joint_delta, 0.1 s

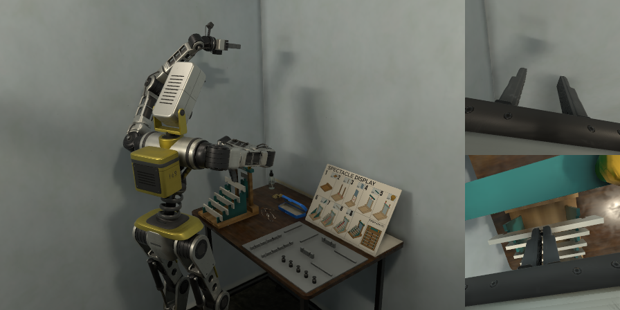R joints 73 13 -85 89 62 -93 98, 461 -11 190, 19 -8 -98, -38 -92 0, 5. L joints 135 12 -74 60 -105 64 37, 539 -8 848, 90 -39 -17, -39 -92 0, 48. Torso joints 456. Base. Camera -1162 -1115 1018, 78 53 -33, 55 -84 -6

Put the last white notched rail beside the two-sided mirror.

R497496498494495506498495 L500500500501500500500500 B500500500
